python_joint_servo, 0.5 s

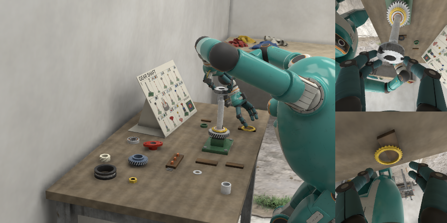R joints 85 81 -76 122 -64 87 -16, 285 -245 52, -57 9 -82, -28 -96 9, 79, tips 0 -49 145, 12 47 146, -12 47 146. L joints 133 68 -91 113 -39 59 51, 386 10 269, -22 -54 -81, 97 -22 -12, 50, tips 0 34 145, 12 -37 147, -12 -28 146. Torso joints 411. Camera 60 1807 766, 28 -91 -32, -95 -31 3
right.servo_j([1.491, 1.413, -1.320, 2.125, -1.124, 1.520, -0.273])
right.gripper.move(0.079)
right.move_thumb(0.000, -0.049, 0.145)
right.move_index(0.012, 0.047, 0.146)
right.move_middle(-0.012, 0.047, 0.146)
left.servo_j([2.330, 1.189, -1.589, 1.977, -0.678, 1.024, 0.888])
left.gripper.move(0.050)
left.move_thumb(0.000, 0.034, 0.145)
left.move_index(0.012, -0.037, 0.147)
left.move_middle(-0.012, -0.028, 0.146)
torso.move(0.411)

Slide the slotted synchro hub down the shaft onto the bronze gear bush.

right.servo_j([1.490, 1.414, -1.320, 2.125, -1.124, 1.519, -0.274])
right.move_middle(-0.012, 0.047, 0.147)
left.servo_j([2.332, 1.166, -1.587, 1.980, -0.686, 1.000, 0.909])
left.gripper.move(0.035)
left.move_thumb(0.000, 0.026, 0.144)
left.move_index(0.012, -0.027, 0.145)
left.move_middle(-0.012, -0.027, 0.146)
